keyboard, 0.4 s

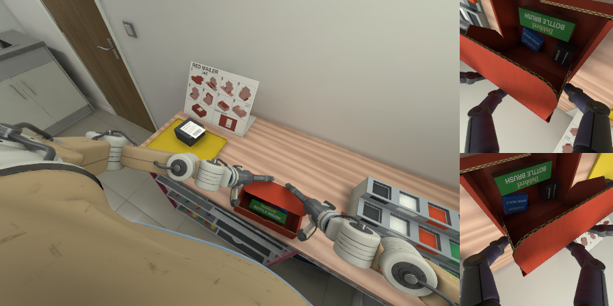R 230 557 236, -10 69 71, -69 -56 45, 91, tips 0 -54 146, 0 54 147. L 97 557 304, 64 70 33, -77 56 30, 91, tips 0 54 146, 0 -53 147. Base. Head 31 53. Camera 1616, 0 80 60, 100 0 0

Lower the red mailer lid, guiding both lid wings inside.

R> a12 f31 s26 i4 q8 l5 x4 L> a14 f31 s25 i7 e8 x3
